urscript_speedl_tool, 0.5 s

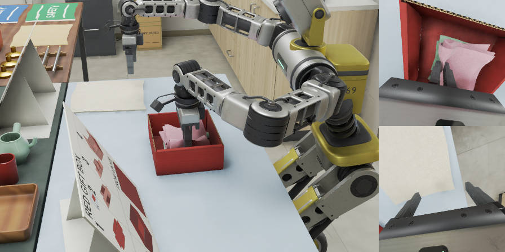R -211 657 1685, 0 100 0, -2 0 100, 110. L -9 685 1174, 0 100 7, -16 -7 99, 8. Base. Camera 739, 0 48 88, 100 1 0

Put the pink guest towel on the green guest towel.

speedl(in_tool([0.000, 0.000, 0.000, 0.00, 0.00, 0.00]), a=5) # right
rq_move(0) # right
speedl(in_tool([0.001, -0.010, 0.003, 0.00, 0.00, 0.00]), a=5) # left
rq_move(194) # left
set_base([0.000, 0.000, 0.000])
